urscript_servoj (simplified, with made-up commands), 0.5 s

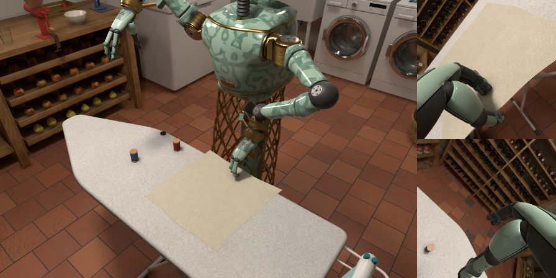R joints 152 35 55 96 -70 -69 51, 431 -146 1256, 0 0 -100, 100 0 0, 81, tips 13 -10 103, 18 89 104, 3 90 105. L joints 84 58 41 137 8 66 -70, 290 186 894, -9 0 -100, -100 0 9, 39, tips 13 -13 104, 17 -64 105, 4 -66 105. Torso joints 795. Camera 958 620 1618, -60 -52 -61, -65 76 0
right: servoj([2.6603, 0.6075, 0.9583, 1.6787, -1.2282, -1.2077, 0.8959])
right: rq_move(0)
right: set_thumb([0.013, -0.010, 0.103])
right: set_index([0.018, 0.089, 0.104])
right: set_middle([0.003, 0.090, 0.105])
left: servoj([1.4665, 1.0189, 0.7211, 2.3899, 0.1409, 1.1531, -1.2259])
left: rq_move(132)
left: set_thumb([0.013, -0.013, 0.104])
left: set_index([0.017, -0.064, 0.105])
left: set_middle([0.004, -0.066, 0.105])
set_torso([0.795])

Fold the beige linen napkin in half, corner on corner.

right: servoj([2.6605, 0.6066, 0.9589, 1.6773, -1.2273, -1.2086, 0.8953])
left: servoj([1.4491, 1.0248, 0.7067, 2.4080, 0.1182, 1.1689, -1.2125])
left: rq_move(133)
left: set_thumb([0.013, -0.014, 0.104])
left: set_index([0.018, -0.067, 0.105])
left: set_middle([0.004, -0.063, 0.105])
